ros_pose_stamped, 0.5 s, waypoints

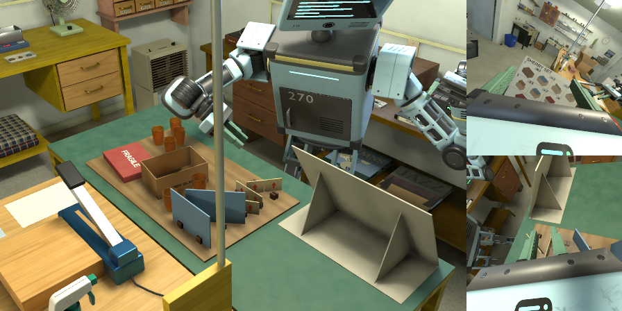R 537 -102 244, -10 77 -63, 99 7 -7, 26. L 355 431 385, 97 -20 -11, -17 -96 24, 110. Base. Camera 1668 386 966, -77 -35 -53, -41 91 0
right_pose: {position: {x: 0.5372, y: -0.1018, z: 0.2441}, orientation: {x: -0.627, y: -0.648, z: -0.270, w: 0.338}}
right_gripper: {position: 0.0258}
left_pose: {position: {x: 0.3551, y: 0.4308, z: 0.3850}, orientation: {x: 0.746, y: 0.016, z: 0.649, w: 0.146}}
left_gripper: {position: 0.1100}
base: {forward: 0.0000, left: 0.0000, turn_left: 0.000}

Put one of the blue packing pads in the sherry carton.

right_pose: {position: {x: 0.6466, y: -0.1404, z: 0.1554}, orientation: {x: -0.562, y: -0.785, z: -0.152, w: 0.211}}
left_pose: {position: {x: 0.3552, y: 0.4309, z: 0.3849}, orientation: {x: 0.746, y: 0.016, z: 0.649, w: 0.147}}
